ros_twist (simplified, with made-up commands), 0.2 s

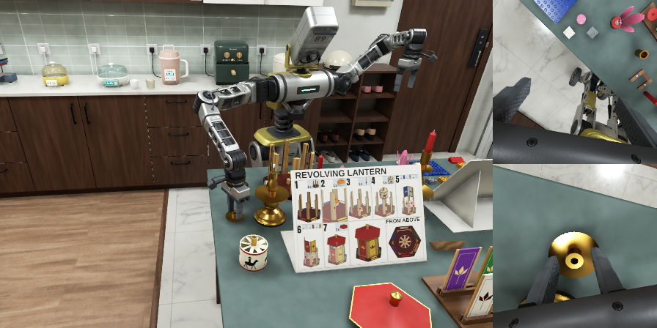R 430 -490 26, -1 0 -100, -98 -18 1, 42. L 303 364 373, 0 0 -100, 25 -97 0, 110. Base. Camera 1336 -893 746, -79 39 -47, 42 90 3

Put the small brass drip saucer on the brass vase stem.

right_twist: {linear: {x: 0.000, y: 0.000, z: -0.021}, angular: {x: 0.00, y: 0.00, z: 0.00}}
right_gripper: {position: 0.042}
left_twist: {linear: {x: 0.000, y: 0.000, z: 0.000}, angular: {x: 0.00, y: 0.00, z: 0.00}}
left_gripper: {position: 0.110}
cmd_vel: {linear: {x: 0.000, y: 0.000}, angular: {z: 0.00}}
